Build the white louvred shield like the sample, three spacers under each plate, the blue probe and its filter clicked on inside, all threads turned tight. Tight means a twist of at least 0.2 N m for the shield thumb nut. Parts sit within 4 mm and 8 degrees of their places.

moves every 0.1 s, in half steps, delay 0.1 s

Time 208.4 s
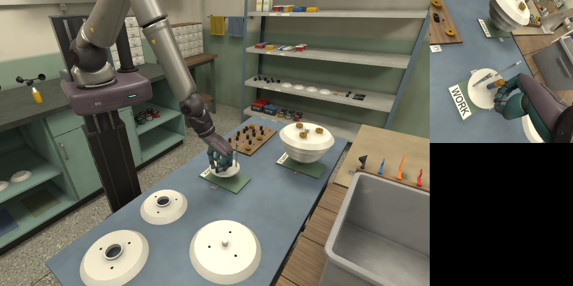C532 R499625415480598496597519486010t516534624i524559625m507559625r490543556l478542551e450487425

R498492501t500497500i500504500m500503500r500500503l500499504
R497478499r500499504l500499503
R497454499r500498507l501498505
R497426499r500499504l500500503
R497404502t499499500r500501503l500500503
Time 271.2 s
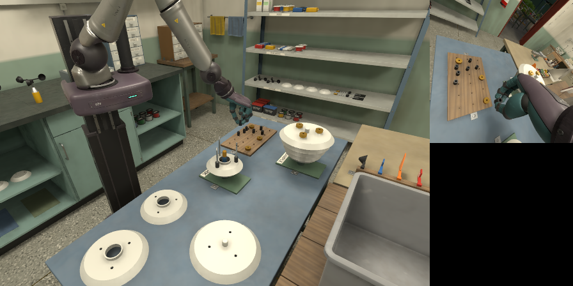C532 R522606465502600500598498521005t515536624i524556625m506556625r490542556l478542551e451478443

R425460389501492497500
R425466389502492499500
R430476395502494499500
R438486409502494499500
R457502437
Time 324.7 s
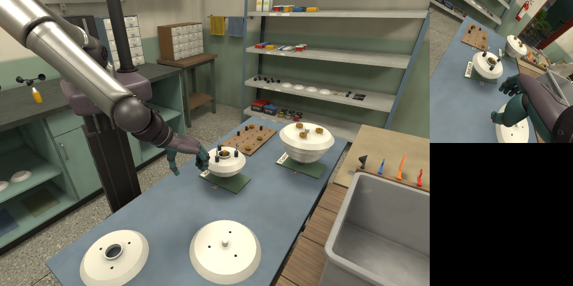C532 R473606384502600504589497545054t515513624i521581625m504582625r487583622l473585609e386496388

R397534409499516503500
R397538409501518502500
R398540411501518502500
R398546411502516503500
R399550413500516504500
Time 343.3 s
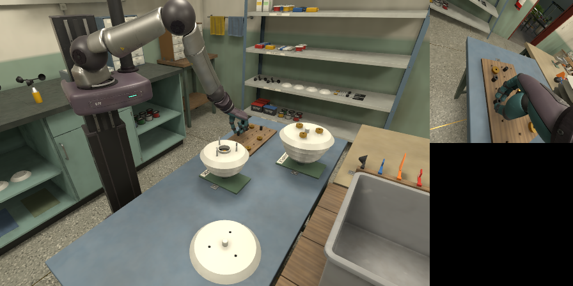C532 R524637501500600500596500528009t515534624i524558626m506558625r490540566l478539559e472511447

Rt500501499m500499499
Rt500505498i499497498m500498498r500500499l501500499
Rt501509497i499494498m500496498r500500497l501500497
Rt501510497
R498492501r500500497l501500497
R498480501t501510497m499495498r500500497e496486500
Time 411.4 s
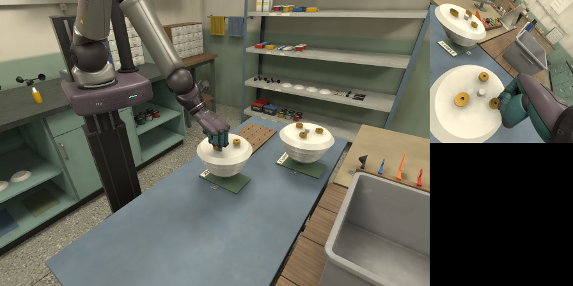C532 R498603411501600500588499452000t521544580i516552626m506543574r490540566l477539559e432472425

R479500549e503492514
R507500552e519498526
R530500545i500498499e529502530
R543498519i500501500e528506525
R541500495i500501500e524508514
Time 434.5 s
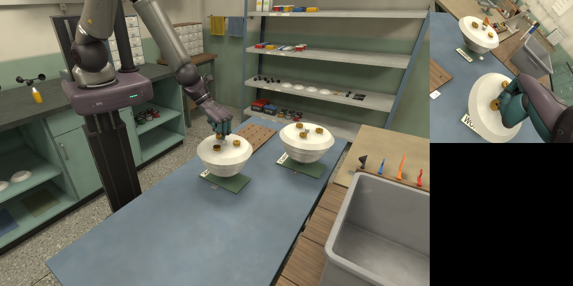C532 R502603430501600499588499452000t521544580i516554626m506543574r490540566l477539559e439472434

R460504539i501491497e497498499
R478504547i502487496
R492502542i503485496
R498502533i503485496
Ri503482495
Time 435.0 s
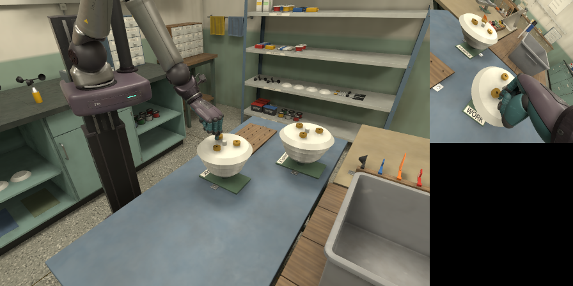C532 R496603432501600499586499450000t521544580i515560627m506543574r490540566l477539559e437471433

Ri503482495
Ri503484495
Ri501496498
R507498505i500502501
R520498511i499504502
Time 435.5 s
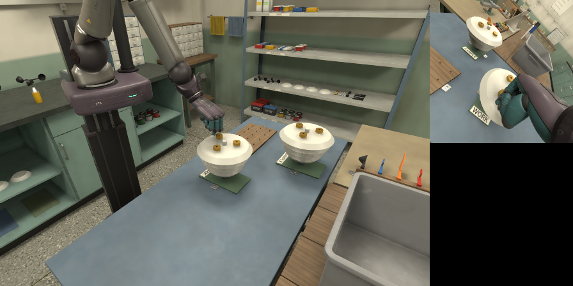C532 R497604436500600500588500452000t521543580i518543623m506543574r490540566l477539559e438471434

R534496511i499504502
R541498499i499502501
R532498479i499502501
R518498462
R496498456i499503501
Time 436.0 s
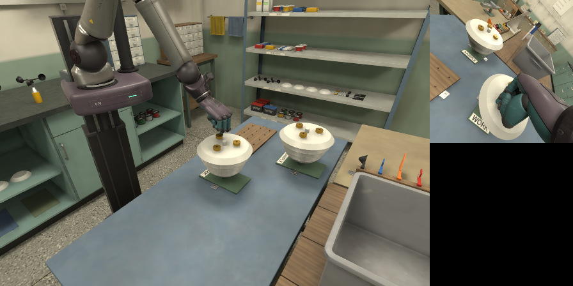C532 R504604436500600500588500452000t521544580i518544623m506543574r490540566l477539559e441472436

R472498456
R454500471i500501500
R446500499
R457500525i501495498
R472500544i502491497
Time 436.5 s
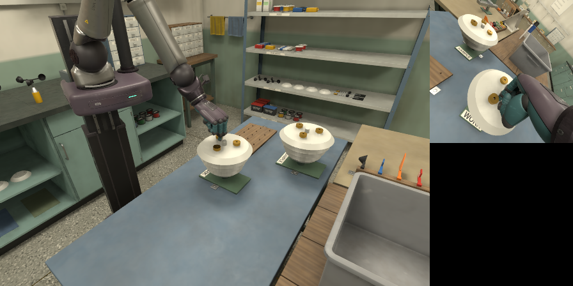C532 R499603430501600500587499451000t521544580i516556627m506543574r490540566l477539559e438472432

R497500550i502487496
R520500551i502490497
R538500543i502488497
R551500533i503485495
R551500521
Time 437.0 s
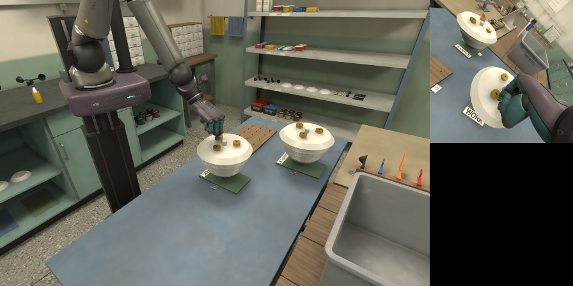C532 R497604431500600498586499448000t521544580i516554626m506543574r490540566l477539559e439471435

R544498509e505510488
R512502498i503484495
R474498471i501488496
R454496476i500494498
R443498493i501491496
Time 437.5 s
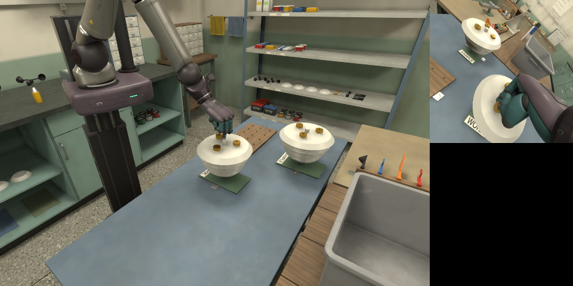C532 R504603432501600500588499452000t521544580i517551625m506543574r490540566l477539559e440473434

R448502523i502488496
R469502546i502488496
R497500555i502487495
R523498549i501493497
R535500521i500502501
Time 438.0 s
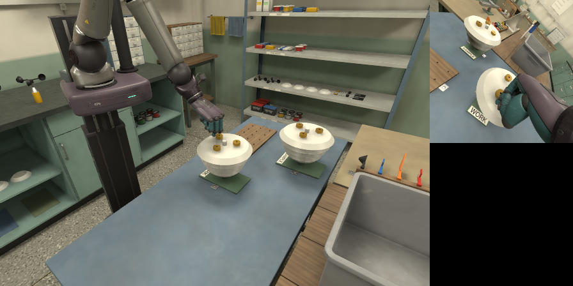C532 R497604436500600500588500452000t521543580i518543623m506543574r490540566l477539559e437471433

R540500498i499505502
R530500476
R517498461
R496496456i499504501
R472498456
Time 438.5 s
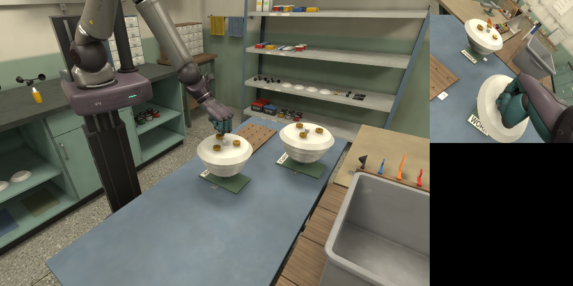C532 R505604435500600500588500452000t521544580i518546624m506543574r490540566l477539559e441473435

R452498472i500502501
R444500500i500498500
R456500528
R472500544i501496499
R486500545i502490497
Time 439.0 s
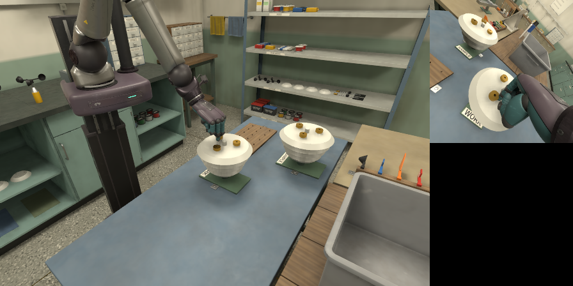C532 R497604430501600499587499451000t521544580i516557627m506543574r490540566l477539559e437472431

Ri502488497
Ri502489497
hold
Ri500501500
hold
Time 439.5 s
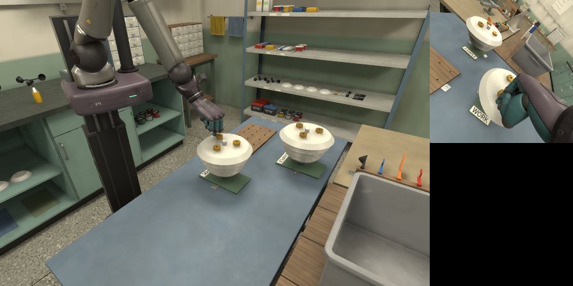C532 R497604436500600500588500452000t521544580i518545624m506543574r490540566l477539559e438471434

Ri500502501
R497498502
R508498509e507504500
R522498518i499502501
R535498512
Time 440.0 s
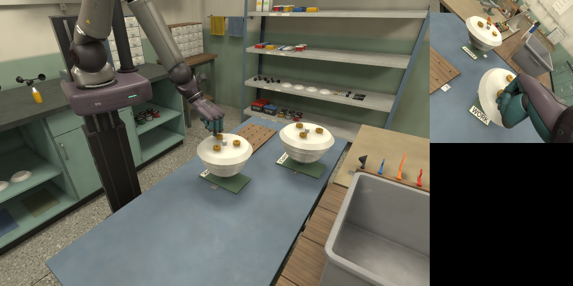C532 R497604436500600500588500452000t521544580i518547624m506543574r490540566l477539559e438471433

R540498498
R533498477i500501500
R519498461i500501500
R496498456i500499500
R473498458i499501501
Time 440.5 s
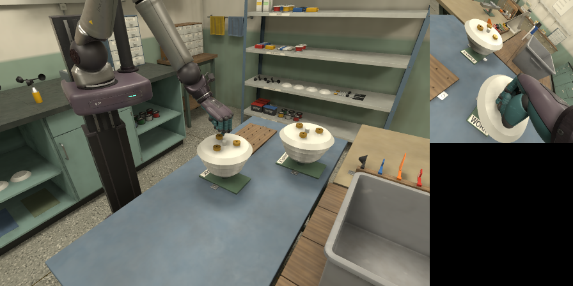C532 R505604435500600500588500452000t521544580i518546623m506543574r490540566l477539559e441473434

R454500471i500499500
R446500499i500497499
R455500526i501495499
R471500546
R487500546
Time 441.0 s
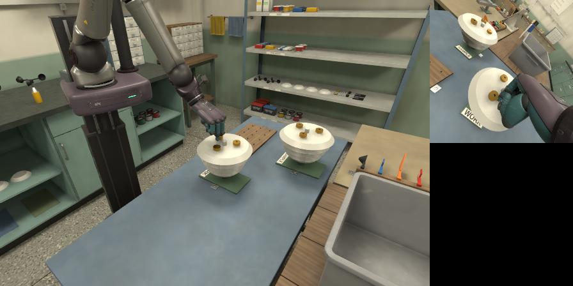C532 R497604430501600499587499451000t521544580i516553626m506543574r490540566l477539559e437472430

R499500538
Ri500497499
Ri500499500
Ri500501500
hold
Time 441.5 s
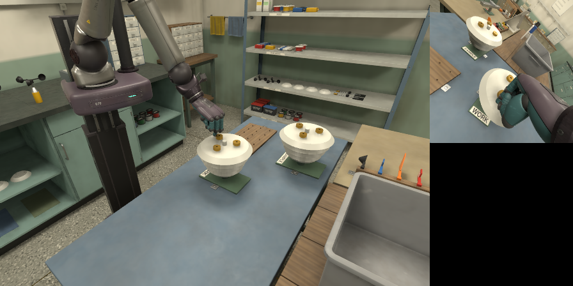C532 R497604436500600500588500452000t521544580i517546624m506543574r490540566l477539559e438471433

hold
R510500510i500502501
R525500516i500502501
R537500509
R540498493
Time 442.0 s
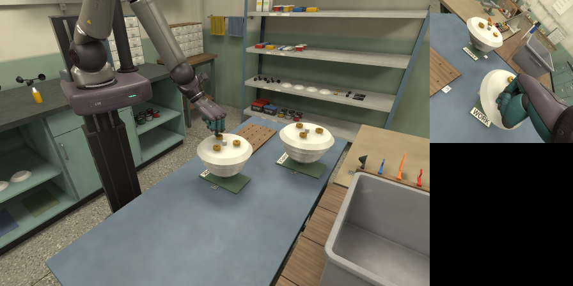C532 R499604437500600500588500452000t521544580i518546624m506543574r490540566l477539559e439472434

R528498472i499501500
R511498459i499502501
R489498456
R467498459
R450500480i500499500e475496473
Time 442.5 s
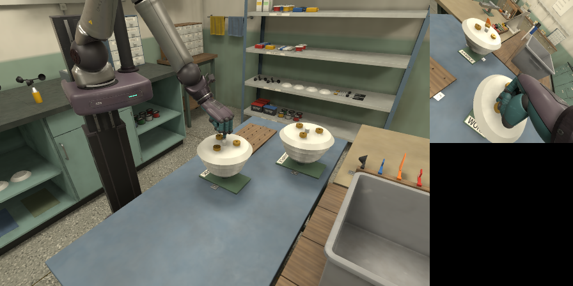C532 R504604432500600500588500452000t521544580i517551626m506543574r490540566l477539559e440473433

R447500508e478496482
R462500534e492496498
R478500547i500496499
R496500553i501493498
R508496551i501491498
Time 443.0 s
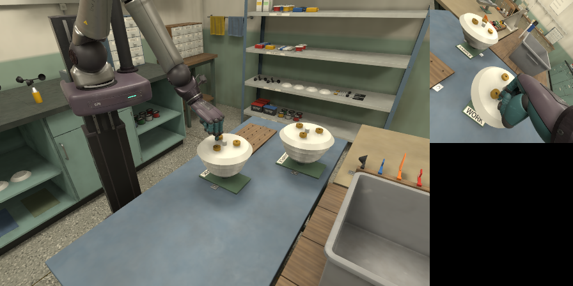C532 R496604431501600499587499450000t521544580i515559627m506543574r490540566l477539559e437472430

R515488551i502488497
R520478551i502485496
R520466551i503484496
R522456550i503483495
R522458550i503482495
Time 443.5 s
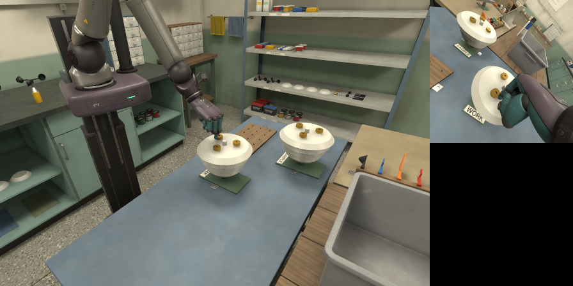C532 R496602432499600498585500447000t521544580i515560627m506543574r490540566l477539559e437470435

Ri504480494
Ri503485495
Ri500501500
hold
Ri499504501
